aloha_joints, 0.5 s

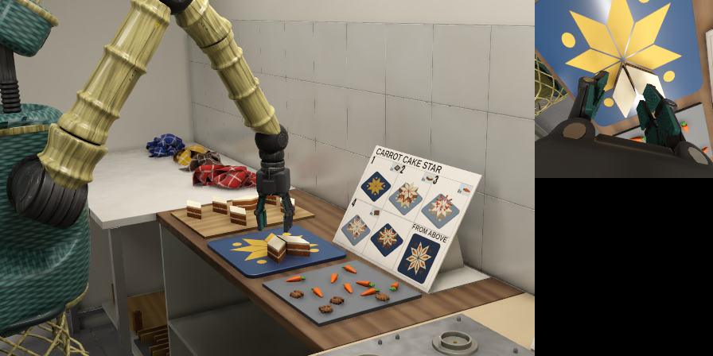R joints 151 7 5 119 -16 -33 -28, 642 -216 97, 1 0 -100, 68 -73 0, 58. Torso joints 590. Base. Camera -272 -1744 677, 49 84 -25, 86 -51 -4
[2.630, 0.119, 0.093, 2.074, -0.271, -0.575, -0.496, 0.52, 0.590, 0.000, 0.000, 0.000]

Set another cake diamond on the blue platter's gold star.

[2.518, 0.020, 0.224, 1.860, -0.233, -0.678, -0.476, 0.52, 0.590, 0.000, 0.000, 0.000]
